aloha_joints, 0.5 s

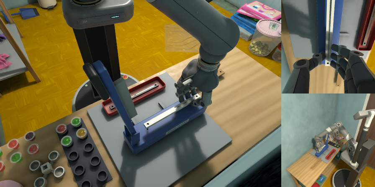R joints 6 56 53 96 -70 68 -149, 557 286 122, -3 -2 -100, -96 -27 3, 12, tips 0 -18 176, 30 17 178, 0 17 178, -30 17 177. Torso joints 795. Base. Camera 893 -7 686, -58 17 -80, 28 96 0
[0.111, 0.980, 0.920, 1.668, -1.224, 1.191, -2.603, 0.08, 0.000, -0.018, 0.176, 0.030, 0.017, 0.178, 0.000, 0.017, 0.178, -0.030, 0.017, 0.177, 0.795, 0.000, 0.000, 0.000]

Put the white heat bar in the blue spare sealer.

[0.116, 0.988, 0.930, 1.674, -1.241, 1.195, -2.591, 0.00, 0.000, 0.002, 0.168, 0.030, 0.006, 0.174, 0.000, 0.002, 0.172, -0.030, 0.008, 0.174, 0.795, 0.000, 0.000, 0.000]
